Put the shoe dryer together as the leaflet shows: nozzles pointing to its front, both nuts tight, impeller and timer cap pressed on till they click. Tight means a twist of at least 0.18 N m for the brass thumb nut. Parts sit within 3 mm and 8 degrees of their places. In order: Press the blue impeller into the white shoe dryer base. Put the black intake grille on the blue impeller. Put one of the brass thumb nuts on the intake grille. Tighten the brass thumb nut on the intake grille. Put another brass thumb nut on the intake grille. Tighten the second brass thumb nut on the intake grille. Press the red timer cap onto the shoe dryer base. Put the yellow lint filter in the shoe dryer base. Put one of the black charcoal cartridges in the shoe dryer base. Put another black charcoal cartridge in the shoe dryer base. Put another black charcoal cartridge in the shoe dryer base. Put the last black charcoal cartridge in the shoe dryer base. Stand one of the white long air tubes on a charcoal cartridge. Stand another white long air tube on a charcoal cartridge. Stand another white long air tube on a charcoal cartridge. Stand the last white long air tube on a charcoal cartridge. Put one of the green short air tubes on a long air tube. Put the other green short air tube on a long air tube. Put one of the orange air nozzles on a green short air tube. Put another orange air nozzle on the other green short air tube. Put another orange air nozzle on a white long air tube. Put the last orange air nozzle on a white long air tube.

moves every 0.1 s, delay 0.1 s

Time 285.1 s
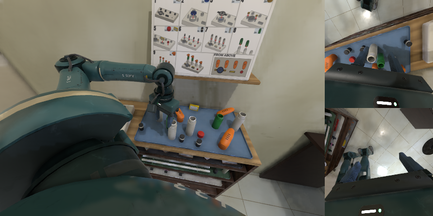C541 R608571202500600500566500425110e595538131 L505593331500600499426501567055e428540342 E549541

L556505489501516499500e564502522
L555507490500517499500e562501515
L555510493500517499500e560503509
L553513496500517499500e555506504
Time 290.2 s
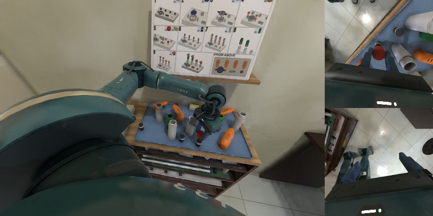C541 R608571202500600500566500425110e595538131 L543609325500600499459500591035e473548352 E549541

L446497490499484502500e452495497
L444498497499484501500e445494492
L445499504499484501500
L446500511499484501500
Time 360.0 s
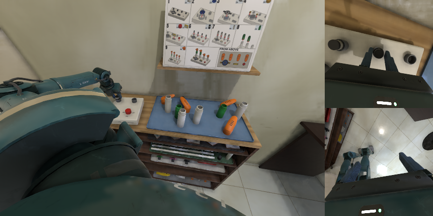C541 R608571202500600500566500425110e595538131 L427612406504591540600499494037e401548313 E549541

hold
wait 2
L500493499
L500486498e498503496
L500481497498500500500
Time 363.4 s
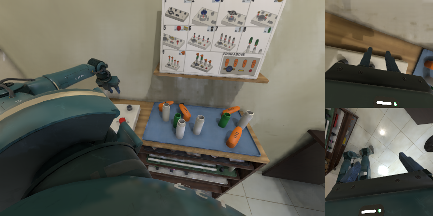C541 R608571202500600500566500425110e595538131 L427601405504591541600499494037e399548311 E549541

L519492491502498500500
L531487485504497500500
L540485480506497500500e497500494
L546486477507497500500e498502496
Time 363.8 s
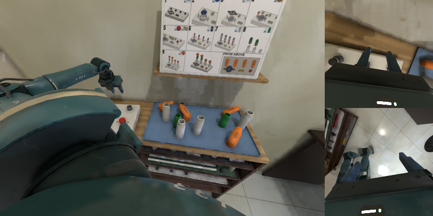C541 R608571202500600500566500425110e595538131 L436597400502590544600499497045e398547309 E549541

L548487477509497500500e500501500
L548489476510497500500e501500503
L548490475511497500500e503498508
L549491475512497500500e508498516
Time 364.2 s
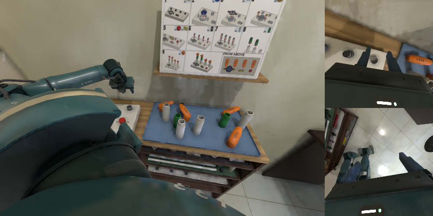C541 R608571202500600500566500425110e595538131 L454592391500584555600499501045e398547309 E549541

L550493477512497500500e515497526
L551493481512497500500
L553495483511497500500
L554496486510497500500
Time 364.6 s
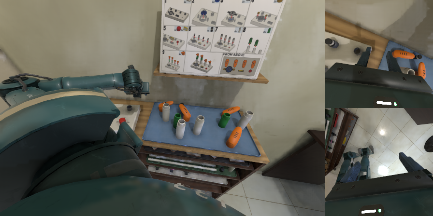C541 R608571202500600500566500425110e595538131 L475589381497573568600499505045e405546320 E549541

L554498488509496500500
L554500490508497501500
L554502492507497501500
L554506495507497501500
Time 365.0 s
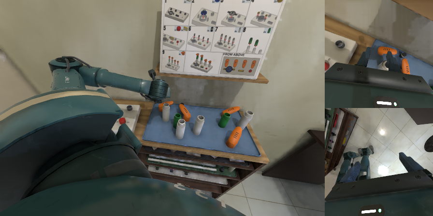C541 R608571202500600500566500425110e595538131 L500588375493562578600499510045e434539345 E549541

L554511497508497500500
L548518502508497501500e568504515
L541524508507497501500
L533528516506500501500
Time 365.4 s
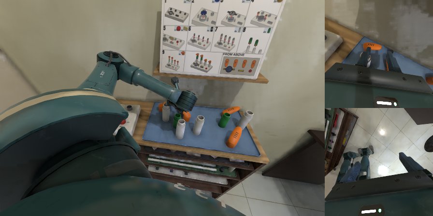C541 R608571202500600500566500425110e595538131 L519593374488554583599499514045e457540352 E549541

L525531521503503500500
L518527527498508499500
L512521530492512499500
L507516529487516500500
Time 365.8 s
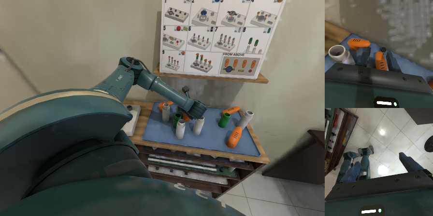C541 R608571202500600500566500425110e595538131 L531606384493552585600499509045e468545353 E549541

L505514526485518500500
L504513520484518500500
L503512512485516501500
L502511504488512502500e488494499
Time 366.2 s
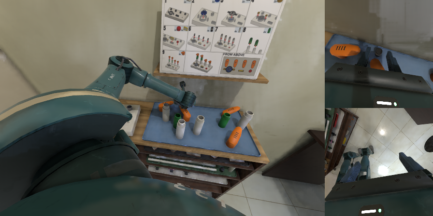C541 R608571202500600500566500425110e595538131 L534611393509566574599499489045e460543353 E549541

L501511499491508501500e496496500
L500507497495504501500
L499503499
hold
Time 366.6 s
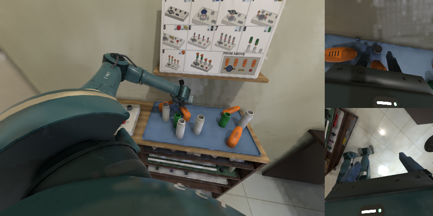C541 R608570202500600500566500425110e595538131 L534615394516576563597499476045e457541352 E549541

hold
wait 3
L499500499
hold
hold
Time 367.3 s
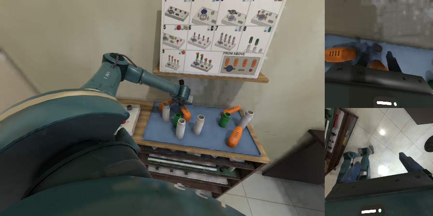C541 R608570202500600500566500425110e595538131 L534615394516576563597499476045e457541352 E549541

hold
L501506505
L503512510499501499500
L503513511
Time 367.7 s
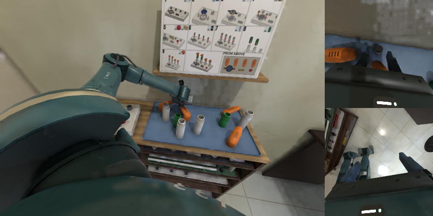C541 R608570202500600500566500425110e595538131 L534617396517576563597498476045e458542352 E549541

L503511509
L502509507
L502507505
L501504503
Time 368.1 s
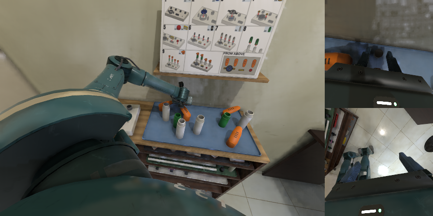C541 R608570202500600500566500425110e595538131 L535621399517576562597498475045e460544353 E549541

hold
hold
L500499500500500500472
hold
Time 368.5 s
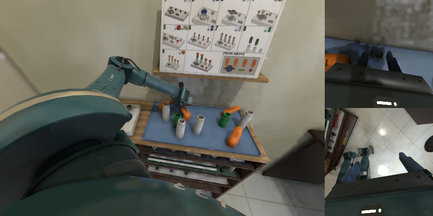C541 R608570202500600500566500425110e595538131 L535622399517576562597498475045e461544353 E549541

hold
hold
hold
hold
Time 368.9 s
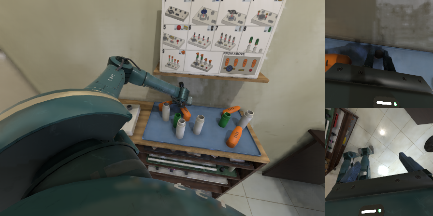C541 R608570202500600500566500425110e595538131 L535621399517576562597498475023e460544353 E549541

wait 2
L499493500502498500490
L498486500504496500500
L497483501508491499500
L495483503512486498500
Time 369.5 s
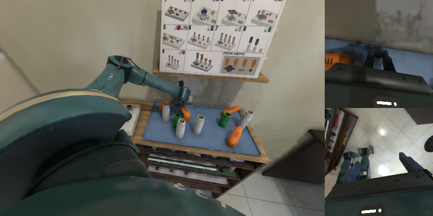C541 R608570202500600500566500425110e595538131 L535618399515574566598499479023e460543353 E549541

L494483504516482499500
L494482503518479500500e526501501
Re499498499 L493482498518479501500e529503500
L492481492517481502500e527504499
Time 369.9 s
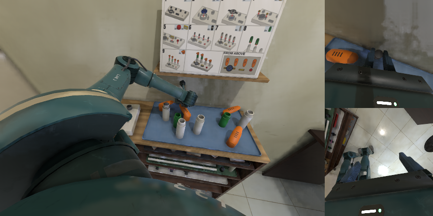C541 R608570202500600500566500425110e595538131 L532610400496556582600499506023e466543353 E549541

L489483483515483503500
L487482475513485503500e520500498
L484481470508489502500e511491499
Re500499500 L480480469504494501500e497487501
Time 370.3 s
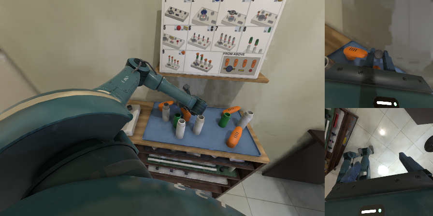C541 R608571202500600500566500425110e595538131 L527604392474538589596499529023e476546352 E549541

L474477474499498500500
L469474480495501500500
L463471487492504498500
L456473492490507498500
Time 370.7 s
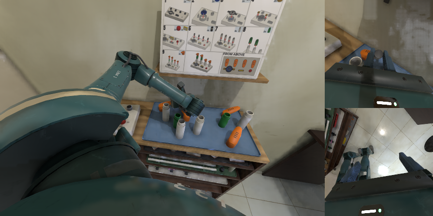C541 R608571202500600500566500425110e595538131 L516593382473540587595499530023e468540353 E549541

L452481496489507497500
L450491497490505498500
L448501498492504498500
L447509499493503499500
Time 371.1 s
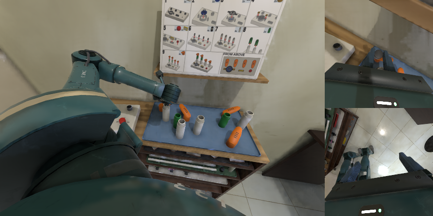C541 R608571202500600500566500425110e595538131 L493587380483555582598499521023e429539343 E549541

L446515501493502499500
L447518502492503499500
L446517504490505498500
L447515506488507498500e455514436
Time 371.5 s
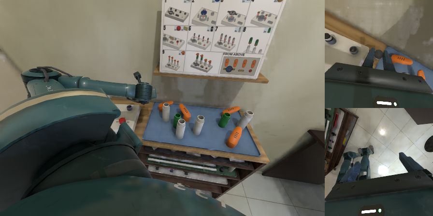C541 R608571202500600500566500425110e595538131 L471593381489564576599499516023e405546321 E549541

L449515508488508498500e467510442
L456517508490508499500e479505456
L468518506493506500500
L480517504496503500500
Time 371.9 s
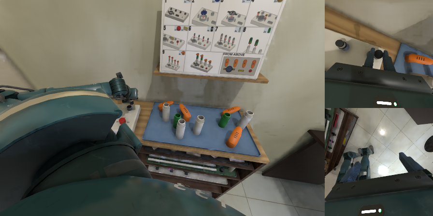C541 R608571202500600500566500425110e595538131 L454599384497574567600499506023e396548304 E549541

L491511502
hold
hold
hold
L500502500
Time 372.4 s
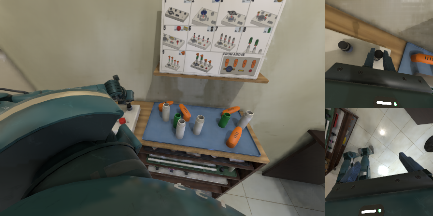C541 R608571202500600500566500425110e595538131 L450603385498576565600499504023e395548301 E549541

L500505500499501500500
L500508500
L501509500
L501509500
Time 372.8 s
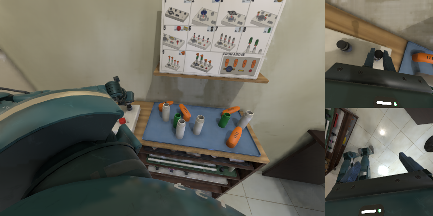C541 R608571202500600500566500425110e595538131 L451606385498576565600499504023e395548302 E549541

L500509500
L500509500
L500509500
L500506500
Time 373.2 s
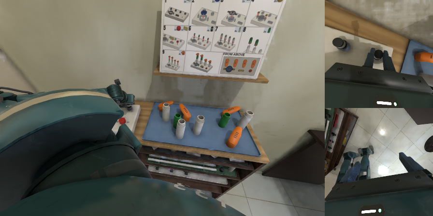C541 R608571202500600500566500425110e595538131 L451609385499576565600499504023e395548302 E549541

L500504500
hold
hold
hold
L500501500500500500515
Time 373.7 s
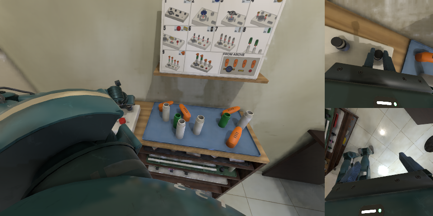C541 R608571202500600500566500425110e595538131 L451610385498576565600499504023e396548303 E549541

L500500500
hold
hold
hold
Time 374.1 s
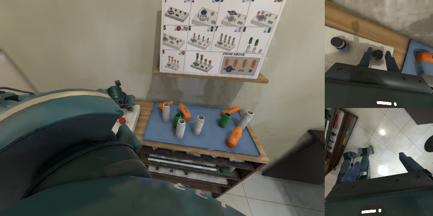C541 R608571202500600500566500425110e595538131 L451610385498576565600499504038e396548303 E549541

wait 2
L500491496
L500482493
L504480490
L511483489499500500524
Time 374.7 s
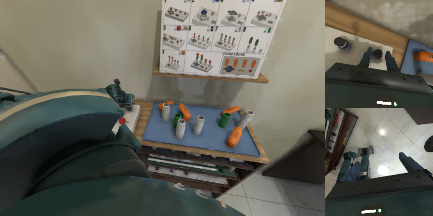C541 R608571202500600500566500425110e595538131 L451607384498576565600499504038e395548301 E549541

L524486484497501500500e503502508
L536489479495502500500
L545492476494502500500
L549494475493503500500
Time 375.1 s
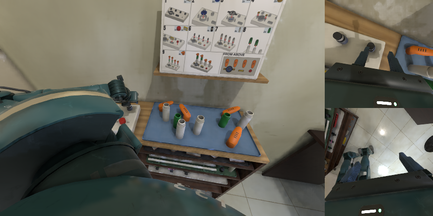C541 R608571202500600500566500425110e595538131 L462600376500579562600499502062e398547308 E549541

L552494475493503500500
L551495475493503500500
L551495475493503500500
L551494475493504500500
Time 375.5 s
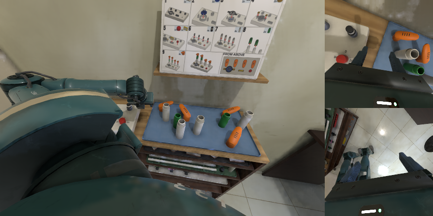C541 R608571202500600500566500425110e595538131 L480598366502584554600499498062e406545322 E549541

L550492473493505500500
L548492471494505500500
L547492468495505500500
L546493467495505500500e555482528
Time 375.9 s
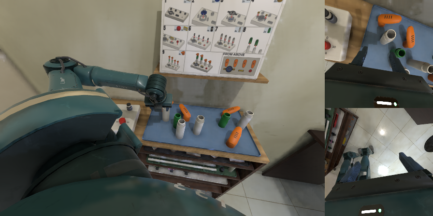C541 R608571202500600500566500425110e595538131 L501595355504589546600499492062e424540340 E549541

L543496468495505500500
L539500472496504500500
L529507478497503501500
L519509488498502500500
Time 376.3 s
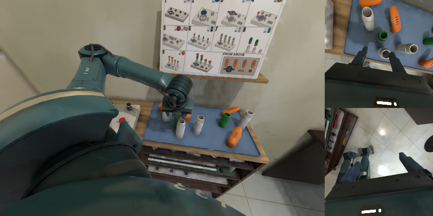C541 R608571202500600500566500425110e595538131 L521594340507592539599499485062e451533351 E549541

L509507495
L503503498
hold
hold
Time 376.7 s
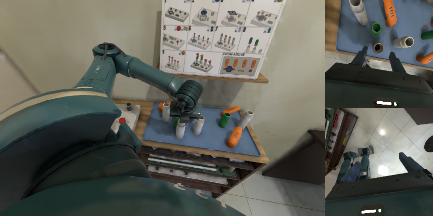C541 R608571202500600500566500425110e595538131 L524596338507592538599499484062e454533352 E549541

L500511504
L500522506500501500500
L500526507
L500523505
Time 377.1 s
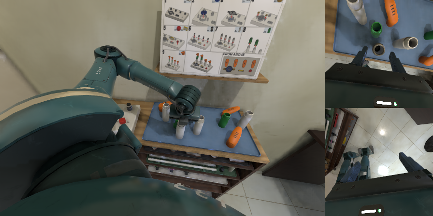C541 R608571202500600500566500425110e595538131 L524603340507592538599499483062e454536352 E549541

L501519504e505505500
L501516504e505503500
L501513503
L500511502500500500500
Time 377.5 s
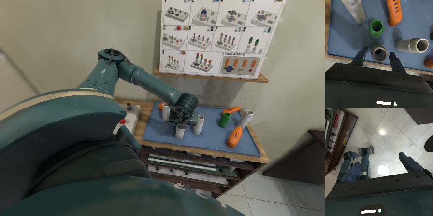C541 R608571202500600500566500425110e595538131 L525610341507592538599499483062e455538352 E549541

L500506501
hold
hold
L500500500500500500472
hold
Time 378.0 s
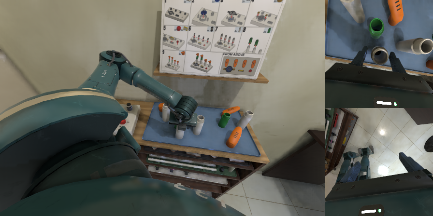C541 R608571202500600500566500425110e595538131 L525612342507592538599499483062e456539352 E549541

hold
hold
hold
hold
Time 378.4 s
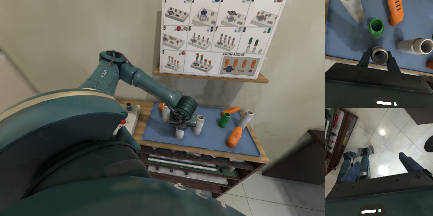C541 R608571202500600500566500425110e595538131 L525612342507592538599499483040e456539352 E549541

hold
L500500500500500500490
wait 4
L498493500
L493486500
L483482502498500500500
L471482506497500501500
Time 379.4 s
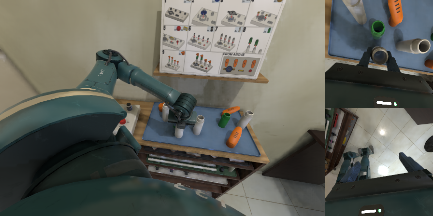C541 R608571202500600500566500425110e595538131 L521607342507593537599499483040e450538351 E549541

L460484512497500501500
L452486516496500501500
L448487518
L448487518498501501500
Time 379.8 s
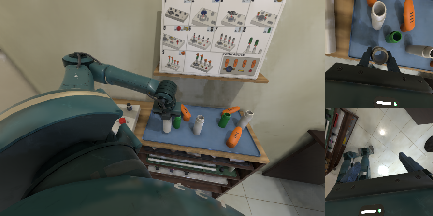C541 R608571202500600500566500425110e595538131 L505602347507594533599499483040e432539344 E549541

L449487518
L448487518499501501500e453518451
L448487516500501500500e460522448
L447487515
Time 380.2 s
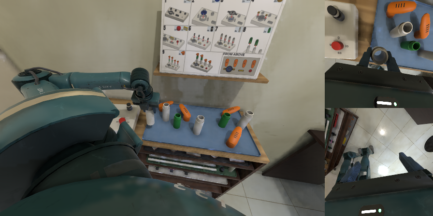C541 R608571202500600500566500425110e595538131 L483596355507595532598499481040e408544325 E549541

L447487515501502500500
L447488516501502501500
L448489516501502501500e486511461
L447490516501502500500e490512464
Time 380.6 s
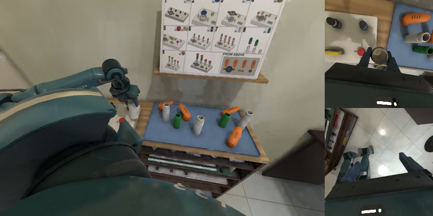C541 R608571202500600500566500425110e595538131 L459590362508594533598499479040e395552300 E549541

L446490517e493509470
L447492517501502500500e494504475
L446493516502502501500e496502479
L446494516502502501500e498503485
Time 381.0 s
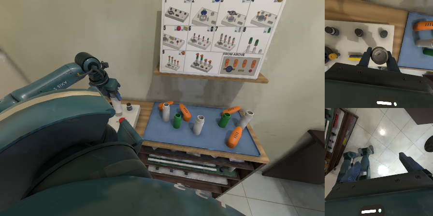C541 R608571202500600500566500425110e595538131 L439587369509594534597499476040e393555291 E549541

L446494516e499502491
L446494516501502500500e499500495
L447495516e499498498
L447495516502502500500e500498503
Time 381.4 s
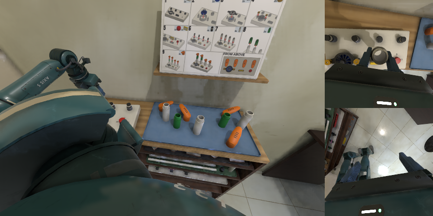C541 R608571202500600500566500425110e595538131 L416584375510593535596499474040e392555286 E549541

L447496517e501497508
L446497517501502500500e501494511
L447498517501502500500e502493516
L447500516501502501500e504495520
